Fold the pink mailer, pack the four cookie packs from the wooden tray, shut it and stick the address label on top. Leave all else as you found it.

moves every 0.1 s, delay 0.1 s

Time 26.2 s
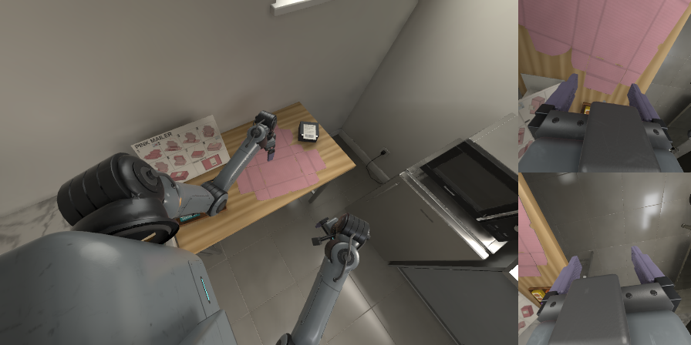C564 R567687268500600500547500412094e520646192 L508691371500600500547500412094e459648296 E562564

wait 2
Re504500498
hold
Re507499498
hold
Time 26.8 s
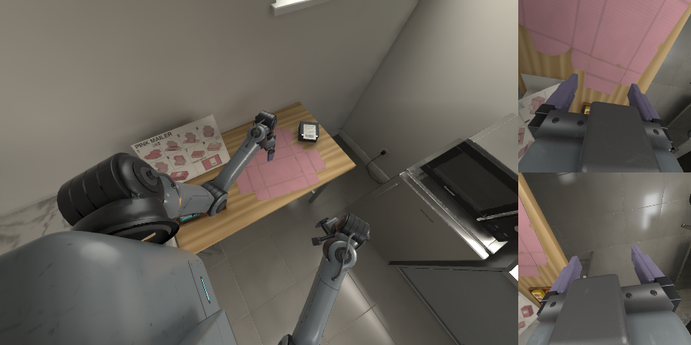C564 R567687268500600500547500412094e521646191 L508691371500600500547500412094e459648296 E562564

Re507498499
hold
hold
hold
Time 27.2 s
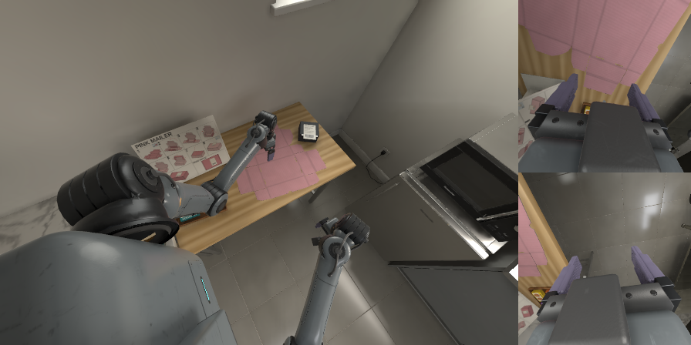C564 R567687268500600500547500412094e524645191 L508691371500600500547500412094e459648296 E562564

hold
B502499504
B506496511
B510493519
B514491526
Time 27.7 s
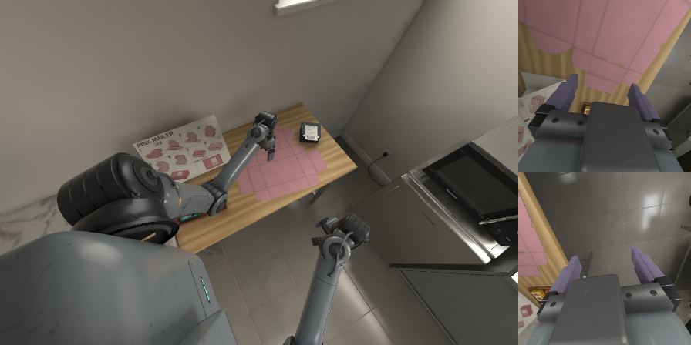C564 R567687268500600500547500412094e524645191 L508691371500600500547500412094e459648296 E562564

B518489533
B521487540
B525485546
B528483552
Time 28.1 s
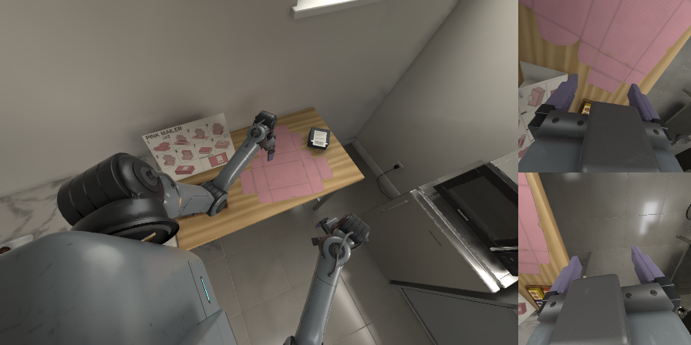C565 R567687268500600500547500412094e524645191 L508691371500600500547500412094e459648296 E562564

B531481557
B534480562
B537479567
B539478571
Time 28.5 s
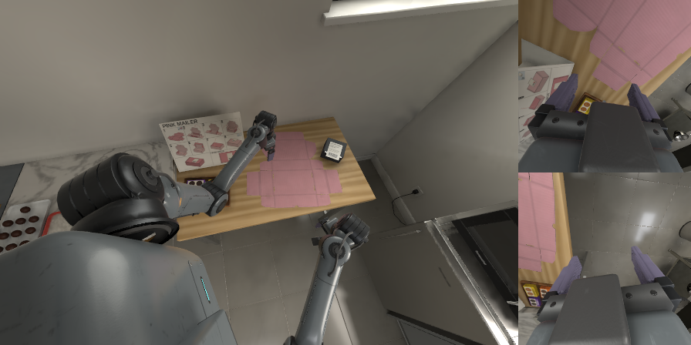C565 R567687268500600500547500412094e524645191 L508691371500600500547500412094e459648296 E562564

B540477574
B542476577
B543475579
B544475581
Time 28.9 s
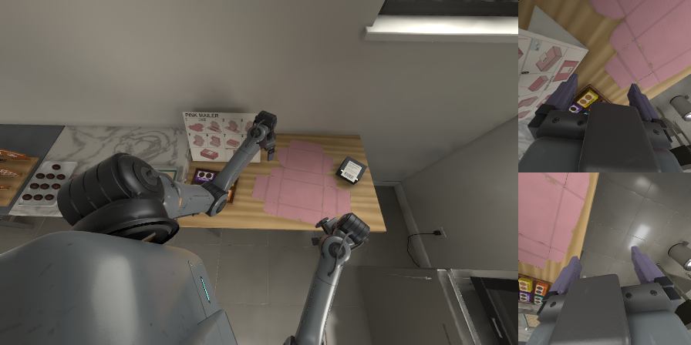C564 R567687268500600500547500412094e524645191 L508691371500600500547500412094e459648296 E562564

B545475581
B545475581
B544475581
B543475580
